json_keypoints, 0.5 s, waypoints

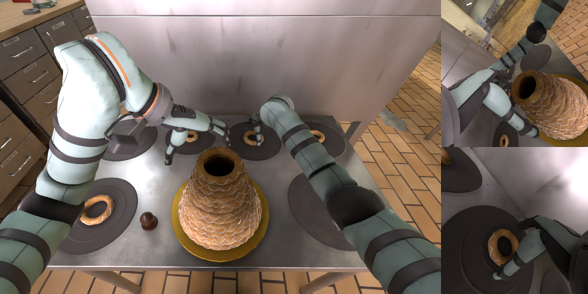R 736 -127 29, 2 0 -100, 99 14 2, 81, tips 13 -15 100, 17 94 101, 4 95 103. L 456 41 237, 1 -3 -100, -37 93 -3, 81, tips 13 20 98, 17 -98 98, 3 -98 100. Base. Head 0 33. Camera 205 -1 516, 69 0 -72, 0 -100 0
{"right": {"points": [733.6, -127.3, 149.0, 686.2, -134.0, 28.1, 785.8, -119.7, 30.1], "thumb": [12.7, -15.2, 100.5], "index": [17.4, 93.7, 101.3], "middle": [3.6, 95.0, 102.9]}, "left": {"points": [454.3, 44.4, 356.7, 437.3, 87.3, 235.0, 474.9, -5.9, 238.5], "thumb": [13.3, 19.7, 98.4], "index": [17.5, -98.4, 98.5], "middle": [3.0, -98.4, 99.9]}, "base": [0.0, 0.0, 0.000], "head": [0.000, 0.573]}

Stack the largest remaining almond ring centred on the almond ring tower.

{"right": {"points": [733.7, -126.1, 149.5, 686.4, -132.8, 28.5, 785.7, -118.6, 30.5], "thumb": [12.6, -15.3, 100.5], "index": [17.3, 93.8, 101.3], "middle": [3.7, 95.2, 102.9]}, "left": {"points": [450.2, 189.1, 334.4, 424.2, 227.9, 212.9, 481.0, 145.0, 215.9], "thumb": [12.9, 19.5, 97.7], "index": [17.5, -98.8, 98.1]}, "base": [0.2, 0.0, 0.000]}
